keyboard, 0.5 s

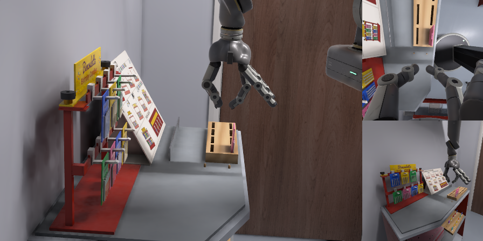R 139 355 1512, -1 100 9, 100 1 -7, 16, tips 0 -21 176, 30 125 157, 0 18 178, -30 125 157. Base. Camera 564, 1 27 96, 100 -4 0

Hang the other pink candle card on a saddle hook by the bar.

> d29 f52 w52 x1
